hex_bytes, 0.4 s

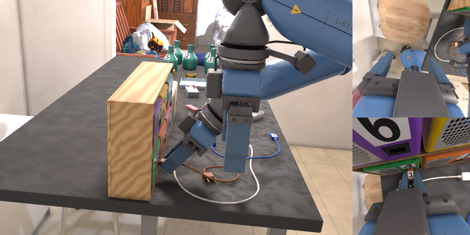R 6 369 725, -62 78 6, 10 0 100, 17. L 96 227 507, 1 100 0, 9 0 100, 94. Camera 1206, 2 34 94, 100 -5 0

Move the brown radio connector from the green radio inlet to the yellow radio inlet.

73487C6DA800800800FF57E18027FE800800801000
